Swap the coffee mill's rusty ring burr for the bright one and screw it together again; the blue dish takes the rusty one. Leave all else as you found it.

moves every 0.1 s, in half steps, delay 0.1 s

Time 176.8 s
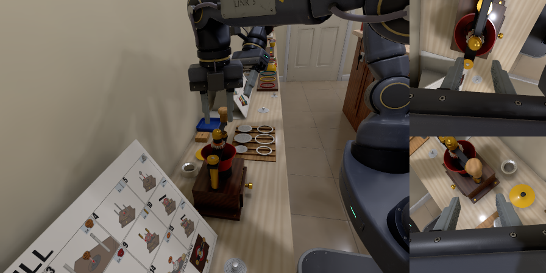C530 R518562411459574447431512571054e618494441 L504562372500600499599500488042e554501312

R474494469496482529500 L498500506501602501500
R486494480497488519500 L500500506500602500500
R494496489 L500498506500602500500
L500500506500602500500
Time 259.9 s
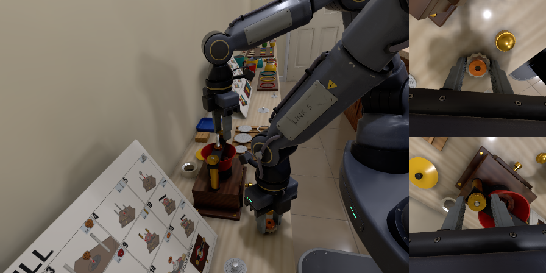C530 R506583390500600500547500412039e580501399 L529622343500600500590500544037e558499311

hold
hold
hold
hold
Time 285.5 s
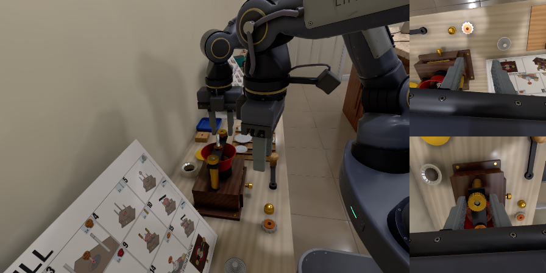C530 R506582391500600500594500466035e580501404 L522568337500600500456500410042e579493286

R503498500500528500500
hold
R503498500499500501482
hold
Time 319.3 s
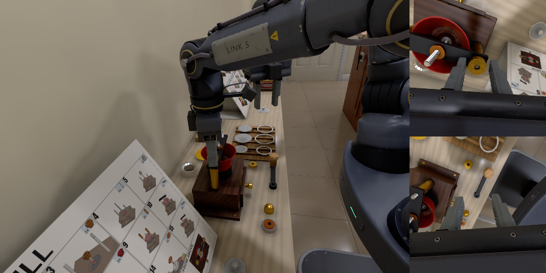C530 R538568400500600500597500523042e611489422 L498582361500600500497500400035e552503307

L503498500500500500482
hold
hold
hold
hold
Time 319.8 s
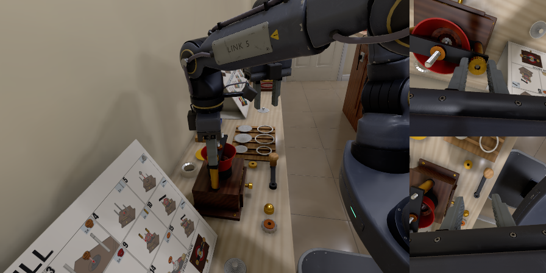C530 R538568400500600500597500523042e611489422 L498582361500600500496500400026e552503307

L501500499
L501500499500492500500
L501500499500454500500
L501500499500412500500
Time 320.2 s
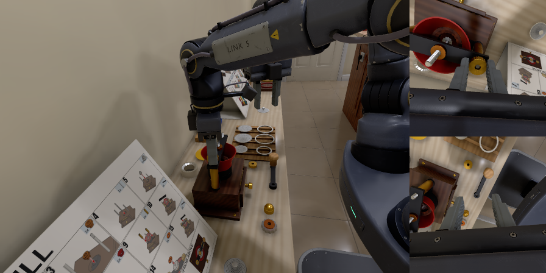C530 R538568400500600500597500523042e611489422 L498582361500600500501500400026e552503307

L501500499500386500500
L501500499500382500500
L501500499500384500500
L501500499500382500500
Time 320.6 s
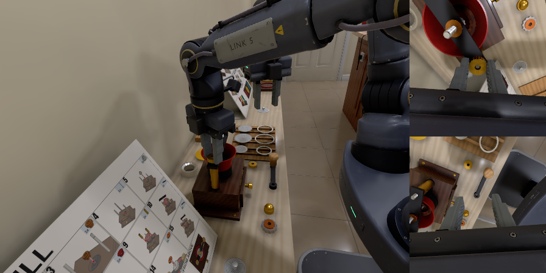C530 R538568400500600500597500523042e611489422 L498582361500600500572500430026e554501310

L503500497500382500500
L503500497500384500500
L503500497499386499500
L503500497499382499500
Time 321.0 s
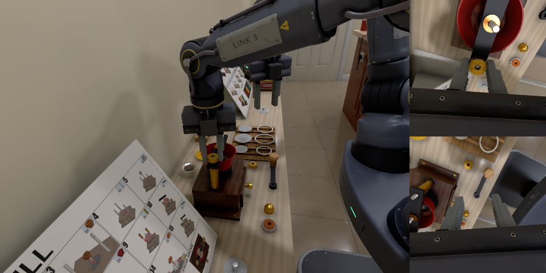C530 R538568400500600500597500523042e611489422 L498582361500600501600500507026e557499314

L503500497500384500500
L503500497499382499500e518494531
L503500497499382499500
L504500498499384499500
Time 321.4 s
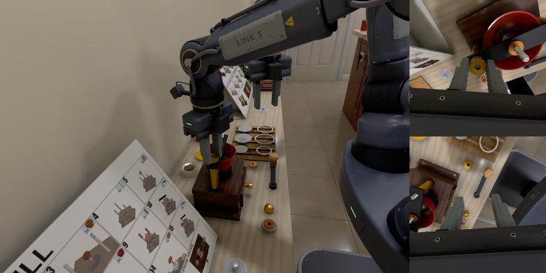C530 R538568400500600500597500523042e611489422 L498582361500600500562500579026e560498320

L504500498500384500500
L504500498500384500500
L504500498499384499500
L504500498500384500500
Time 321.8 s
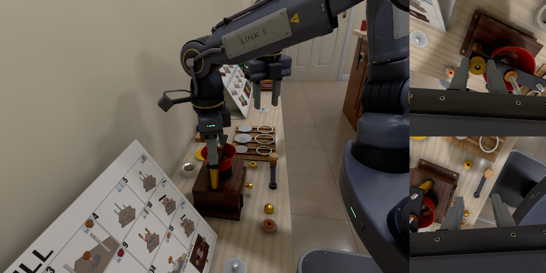C530 R538568400500600500597500523042e611489422 L498582361500600500483500598026e563497325

L504500498500384500500
L504500498500386500500
L504500498500384500500
L504500498501384499500
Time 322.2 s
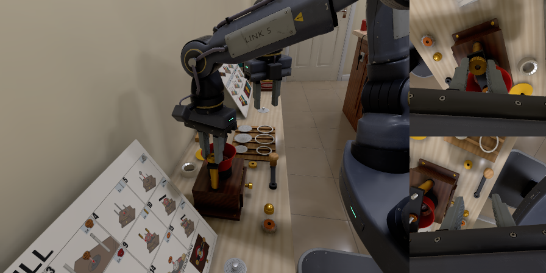C530 R538568400500600500597500523042e611489422 L498582361500600500421500562026e567497331

L503500500500384500500e515510543
L503500500500382500500
L503500500500384500500
L503498500500392500500
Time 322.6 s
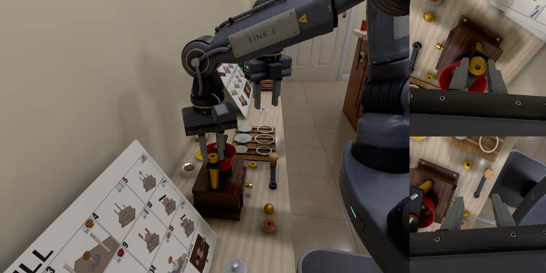C530 R538568400500600500597500523042e611489422 L498582361500600500404500473026e570499339

L501496499500430500500
L501492499500474500500
L501492499500496500500
hold
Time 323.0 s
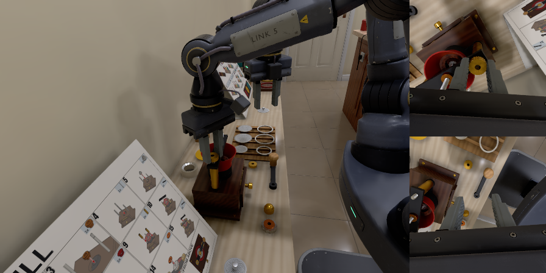C530 R538568400500600500597500523042e611489422 L498581361500600500423500436026e572500344

hold
hold
L503486500
L503472500500502500500
L503464497500514500500
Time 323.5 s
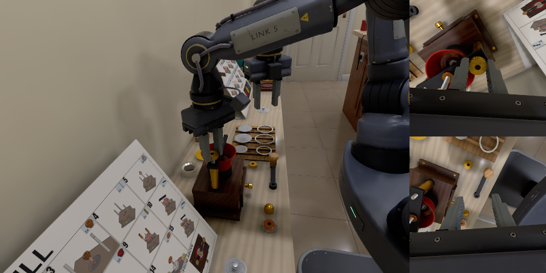C530 R538568400500600500597500523042e611489422 L498580361500600500423500436026e572500344

L504464493500530500500
L512478481500554500500
L522498469500576500500
L530522454500592500500
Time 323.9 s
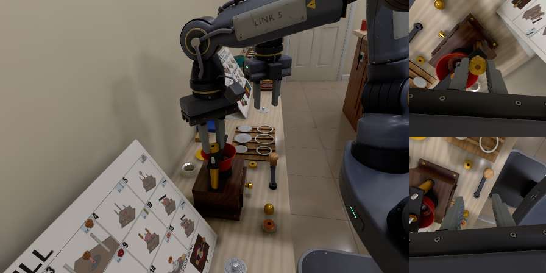C530 R538568400500600500597500523042e611489422 L500574358500600500408500461026e573498339

L536538444500598500500
L539550438500600500500
L540556437500600500500
L539562441500602500500
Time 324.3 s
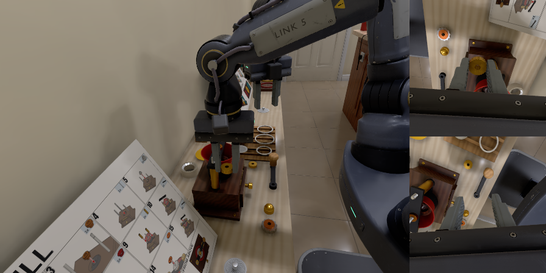C530 R538568400500600500597500523042e611489422 L507583347500600500405500530026e575493326

L532564451500600500500
L526570462500602500500
L521576470500602500500
L514582481500600500500
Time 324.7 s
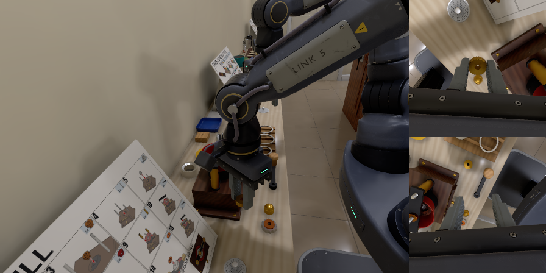C530 R538568400500600500597500523042e611489422 L513597337500600500449500586026e573492315

L506580490500592500500
L503570497500580500500
L503558500500564500500
L503548500500544500500
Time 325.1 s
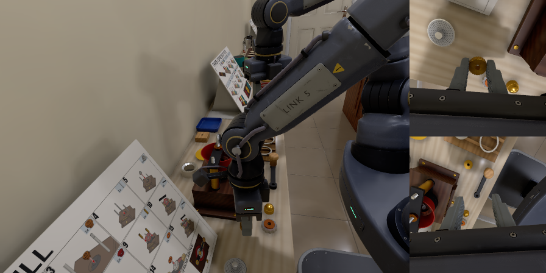C530 R538568400500600500597500523042e611489422 L514613336500600500509500600026e563496314

L503540500500522500500
L501528499
L501520499500502500516
L503510500
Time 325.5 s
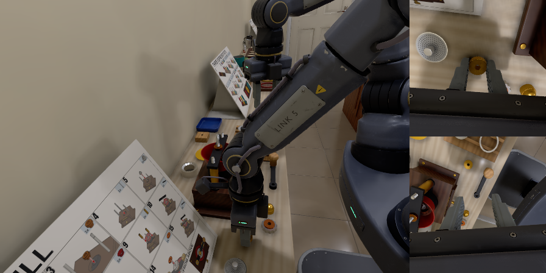C530 R538568400500600500597500523042e611489422 L514621335500600500524500597026e557500315

hold
hold
hold
hold
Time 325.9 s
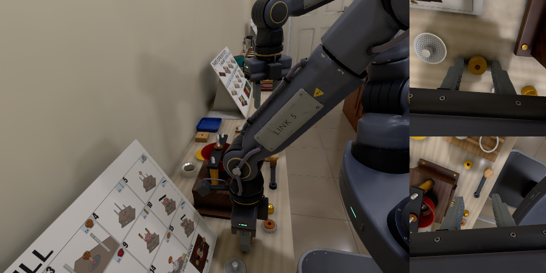C530 R538568400500600500597500523042e611489422 L514622335501600500524500597042e556500315

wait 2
L500484500
L500468500500502503503
L500446500500510503500
L501430501500520500500
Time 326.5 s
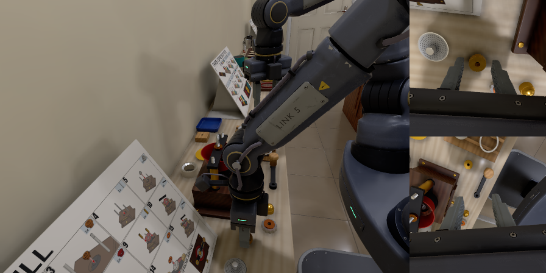C530 R538568400500600500597500523042e611489422 L514619335500600500525500597042e558499314

L498406511500542500500
L493390526500560500500
L487384548499570499500e532486485
L481390566499572499500
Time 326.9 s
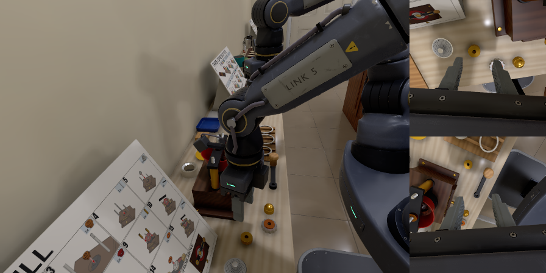C530 R538568400500600500597500523042e611489422 L513601338499600500550500586045e567494307

L477400586500574500500
L472408598500574500500
L471418605500574500500
L472432601500574500500
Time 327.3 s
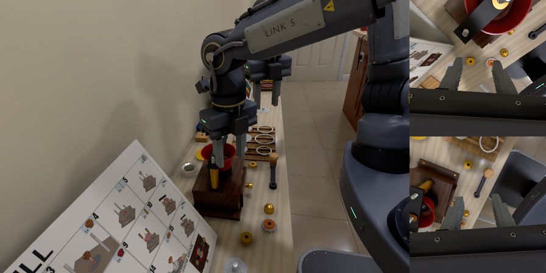C530 R538568400500600500597500523042e611489422 L507577357500600500590500544045e567494310

L476466591500578500500
L478502576500580500500
L487538548500566500500
L496556520500544500500
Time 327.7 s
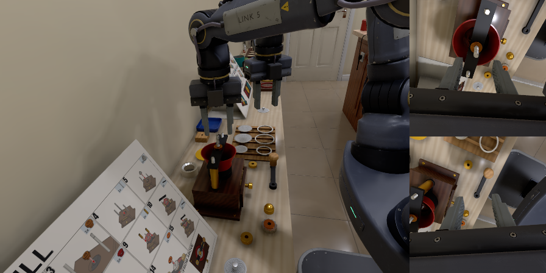C530 R538568400500600500597500523042e611489422 L502572374500600500600500491045e559499320

L502558504500522500500
L500548500
L501536499
L501526499501500501470
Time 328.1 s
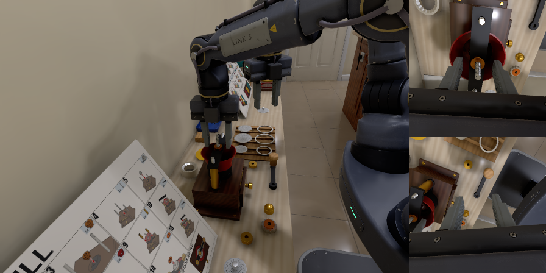C530 R538568400500600500597500523042e611489422 L502583376500600500597500476045e555502322

L501512499
hold
hold
hold
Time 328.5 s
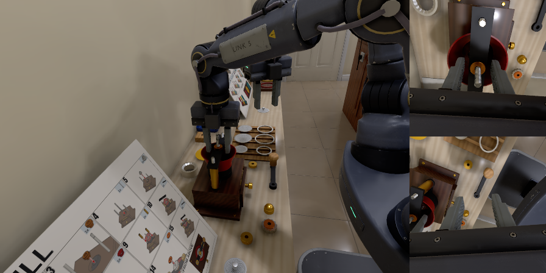C530 R538568400500600500597500523042e611489422 L502586376500600500597500476032e554503322

hold
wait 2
L503488500
L503476500
L503460500
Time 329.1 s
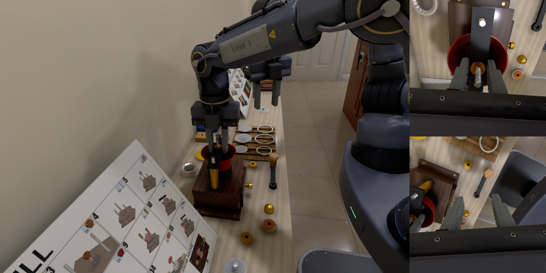C530 R538568400500600500597500523042e611489422 L502586376500600500597500476026e554503322

L503450500
L501446501
L501446499
L507452493
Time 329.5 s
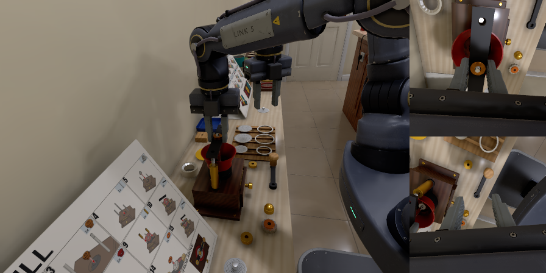C530 R538568400500600500597500523042e611489422 L502577376500600500597500476026e556501321

L513460485
L525474469
L539482449
L556482427
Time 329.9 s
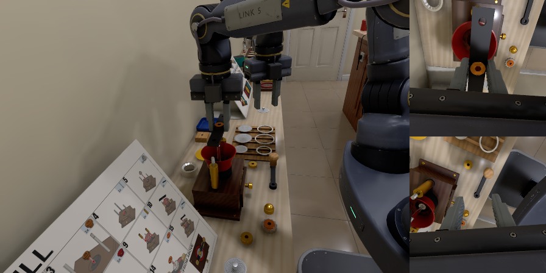C530 R538568400500600500597500523042e611489422 L504569373500600500597501476026e560498317

R500498497500500500540 L568478411
R490498491500500500540 L575476403
R476500482500500500540 L576476402
R451500462500500500540 L571478411
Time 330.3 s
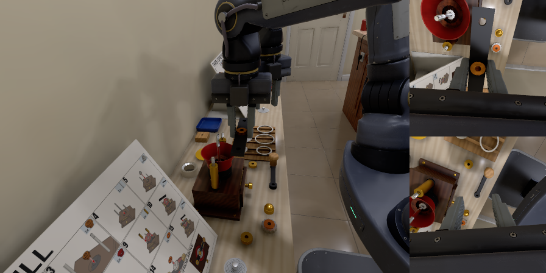C530 R537568400500600500597500523042e610489421 L515566358499600501597501476026e572492301

R426500445500500500540 L560482423
R405500432500500500540 L547486438
R396504427501500501535 L537488452
R395520426 L528490469
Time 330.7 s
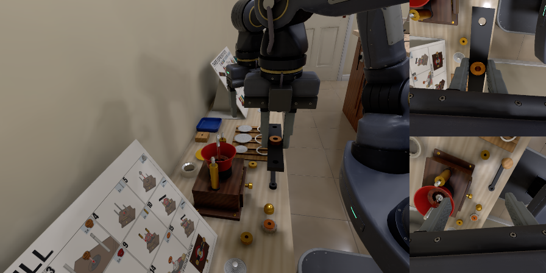C530 R523568390501600500597499523089e595493413 L529562339499600501597501476026e587490287

R407540434 L517492481
R438560456499500501500 L509496492
R467572477 L504496498
R490566494
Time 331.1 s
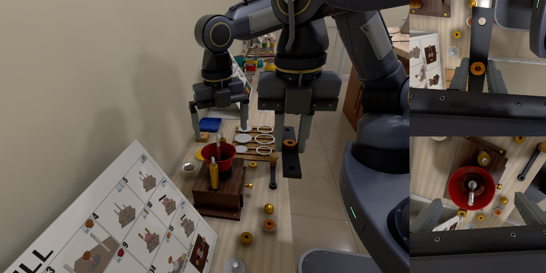C530 R503576376501600501597499523110e577503401 L533561334500600500597500476026e592491283

R500552500
R501536501
R501526501499500501476
R503514503
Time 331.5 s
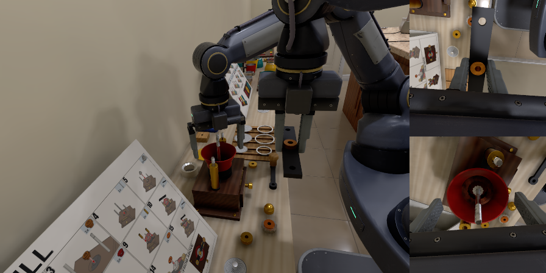C530 R502587375500600500597500523110e573506399 L533561334500600500597500476026e592491283

R503504503500500500500
hold
hold
hold
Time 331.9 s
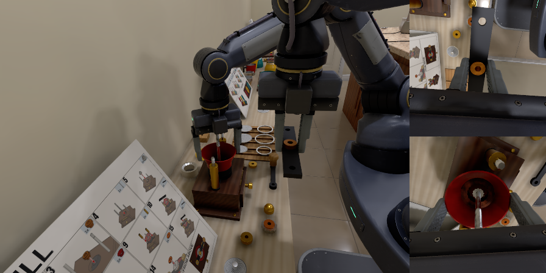C530 R502589376500600500597500523093e573507399 L533561334500600500597500476026e592491283

hold
R503498500500500500492
hold
hold
hold
R501498501
R503498503 L503498503
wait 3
R501484501
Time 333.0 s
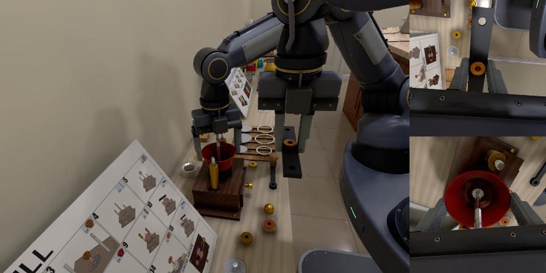C530 R502589376500600500597500523092e573506399 L533561335500600500597500476026e592491283

R501466501
R501440501 L504496501
R503422500
R503410500
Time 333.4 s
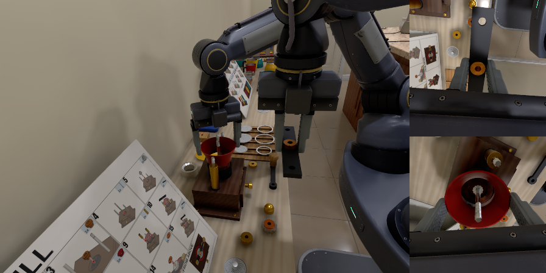C530 R502585376500600500597500523092e574505400 L533561335500600500597500476026e592491283

R503410503
R503416518500494500500
R502434537500486500500
R504476568500480500500
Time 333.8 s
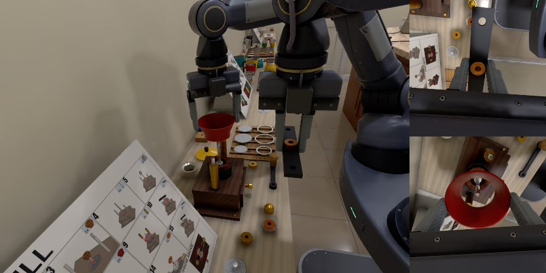C530 R502565377500600500597500524092e577503401 L533561335500600500597500476026e592491283

R506516590500476500500
R508544606500476500500
R506550612500476500500
R506556617500476500500e504502565
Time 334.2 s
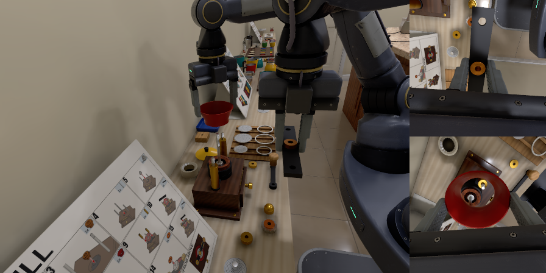C530 R503566394500600500592500540092e579501410 L533561335500600500597500476026e592491283

R507558619500474500500
R507558619501474501500
R507558619501474501500
R507562616500476500500
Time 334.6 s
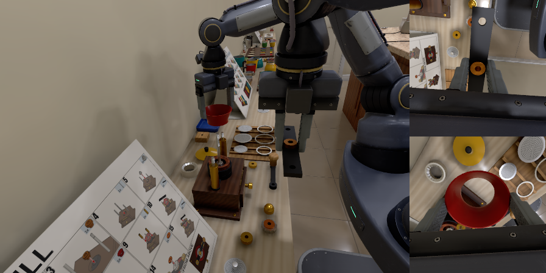C530 R504578418500600500583500556092e580502422 L533561335500600500597500476026e592490283

R507570610500474500500
R506584593500472500500
R505594573501472501500
R503594545501476501500
